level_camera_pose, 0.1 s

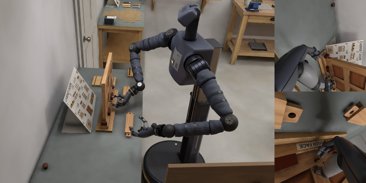R -119 1182 1595, -100 4 -1, 3 69 -72, 29, tips 15 22 125, 24 67 125, 6 67 125, -10 41 65, -21 39 59. L 44 1056 1214, -54 -4 84, 58 -74 34, 67, tips 15 -6 124, 24 -88 126, 6 -88 126, -10 -40 66, -22 -39 59. Base. Camera 1268, 3 56 82, 100 -5 0
R470796649400504499503569428029t500500500i500500500m500500500r500500500l500500500 L511764553446496584558426534067t500500500i500500500m500500500r500500500l500500500 B500500500

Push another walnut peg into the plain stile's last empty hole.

R475795652400506505500563422026t500504500 Ll501500499
